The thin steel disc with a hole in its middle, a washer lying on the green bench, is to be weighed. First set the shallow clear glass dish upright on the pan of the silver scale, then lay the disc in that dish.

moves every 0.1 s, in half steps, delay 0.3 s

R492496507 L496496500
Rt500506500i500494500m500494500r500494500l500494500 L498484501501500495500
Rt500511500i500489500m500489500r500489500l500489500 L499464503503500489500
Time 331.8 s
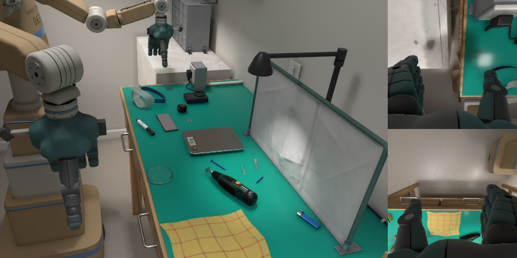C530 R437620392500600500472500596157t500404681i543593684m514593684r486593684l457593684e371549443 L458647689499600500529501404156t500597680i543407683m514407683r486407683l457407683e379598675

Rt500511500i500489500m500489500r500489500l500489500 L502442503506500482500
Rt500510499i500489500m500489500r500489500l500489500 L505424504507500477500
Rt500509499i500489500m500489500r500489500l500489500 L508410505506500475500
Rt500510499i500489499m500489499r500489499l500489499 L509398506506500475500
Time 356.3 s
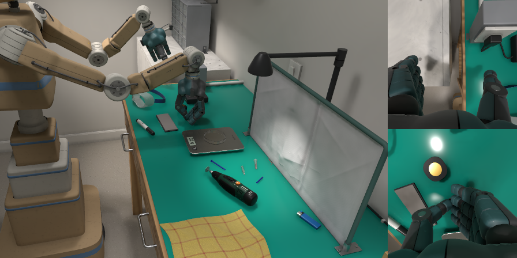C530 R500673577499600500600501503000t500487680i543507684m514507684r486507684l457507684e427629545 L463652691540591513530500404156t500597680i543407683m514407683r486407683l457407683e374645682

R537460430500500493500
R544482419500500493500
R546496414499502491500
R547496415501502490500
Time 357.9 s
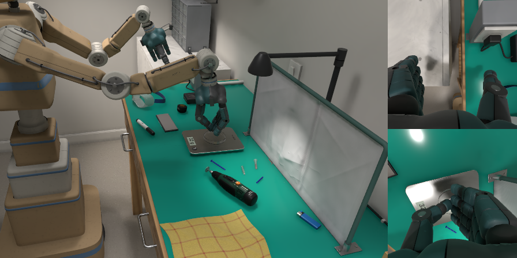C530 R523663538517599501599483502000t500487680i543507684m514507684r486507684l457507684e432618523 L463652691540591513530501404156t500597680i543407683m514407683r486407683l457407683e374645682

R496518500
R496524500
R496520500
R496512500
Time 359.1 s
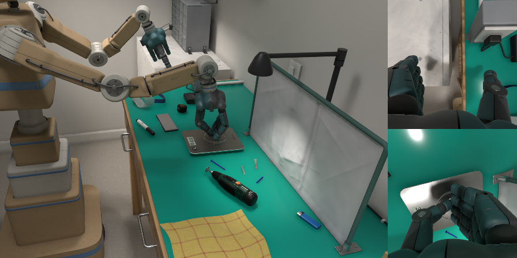C530 R524669538517599500599483502000t500487680i543507684m514507684r486507684l457507684e431620524 L463652691540591513530501404156t500597680i543407683m514407683r486407683l457407683e374645682

R494444501502500499500t500472501m500516499r500516499
R488436500i500514499m500514499r500514499l500514499
R476426498504500500500
R461426498507500500500
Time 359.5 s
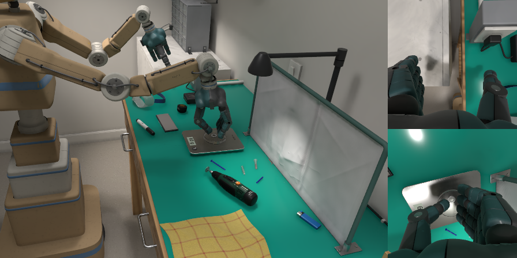C530 R524665538517599500599483502026t500475680i543527685m514527685r486527685l457527685e432619523 L463652691540591513530501404156t500597680i543407683m514407683r486407683l457407683e374645682

R456438497507502500500
R457452498505502501500
R464466499505500504500
R474474499
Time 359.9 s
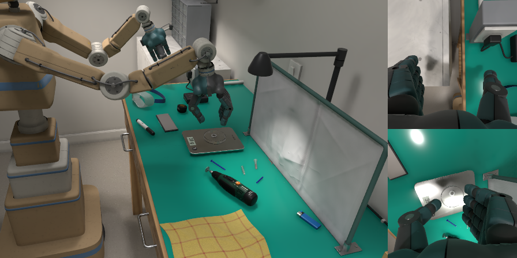C530 R520651538518598503598482502057t500457680i543540684m514540684r486540684l457540684e432617519 L463652691540591513529500404156t500597680i543407683m514407683r486407683l457407683e374645682

R484486500
hold
hold
R496496500502500499500
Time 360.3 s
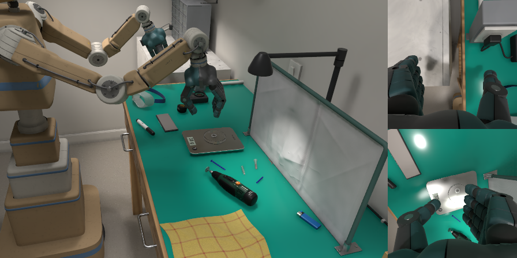C530 R513643537517598506598483501059t500456680i543541684m514541684r486541684l457541684e431618514 L463652691540591513530501404156t500597680i543407683m514407683r486407683l457407683e374645682

hold
hold
hold
hold
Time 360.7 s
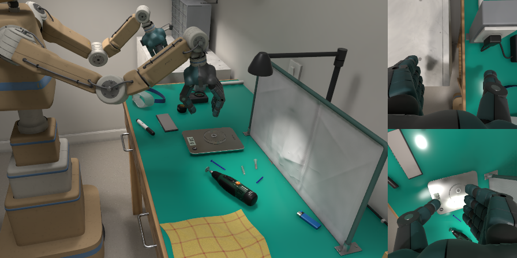C530 R512643537517598507599483501059t500456680i543541684m514541684r486541684l457541684e431618513 L463652691540591513530501404156t500597680i543407683m514407683r486407683l457407683e374645682

hold
hold
hold
hold
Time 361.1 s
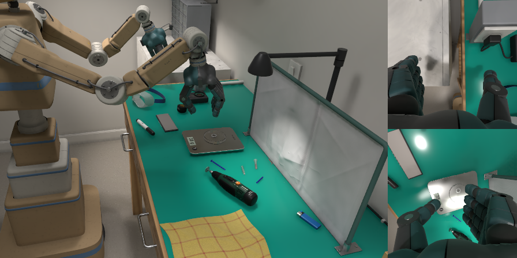C530 R512643537517598507598483500059t500456680i543541684m514541684r486541684l457541684e431618513 L463652691540591513530501404156t500597680i543407683m514407683r486407683l457407683e374645682

hold
hold
hold
hold
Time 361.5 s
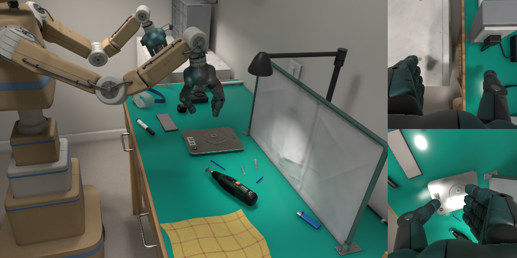C530 R512643537517598507598483500059t500456680i543541684m514541684r486541684l457541684e431618513 L463652691540591513530501404156t500597680i543407683m514407683r486407683l457407683e374645682

done
